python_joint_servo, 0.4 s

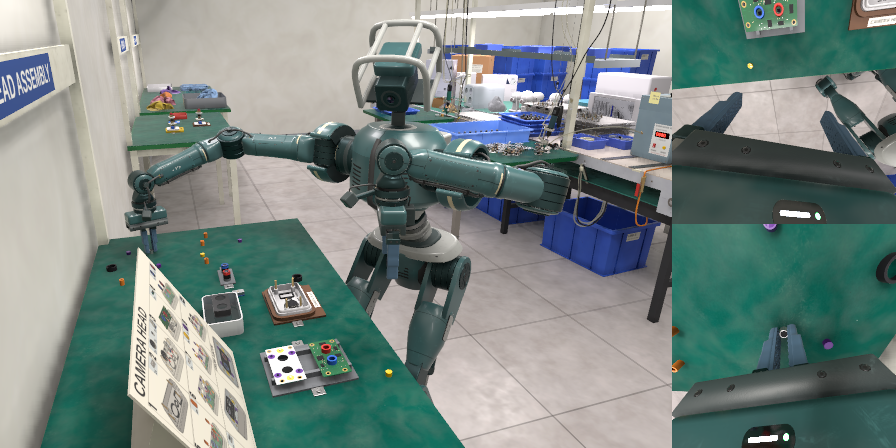R joints 101 67 -122 57 -74 74 -87, 465 -592 818, 0 0 -100, 96 -27 0, 11. L joints 105 52 -86 104 -78 103 1, 440 238 1006, 1 1 -100, -80 -60 -1, 110. Torso joints 315. Base. Camera 1231 717 1434, -74 -57 -36, -61 79 0
right.servo_j([1.756, 1.167, -2.131, 0.999, -1.290, 1.288, -1.523])
right.gripper.move(0.011)
left.servo_j([1.828, 0.901, -1.505, 1.812, -1.363, 1.797, 0.011])
left.gripper.move(0.110)
torso.move(0.315)
base.move(0.000, 0.000, 0.000)

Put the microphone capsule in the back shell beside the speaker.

right.servo_j([1.802, 1.186, -2.129, 1.057, -1.321, 1.319, -1.479])
right.gripper.move(0.010)
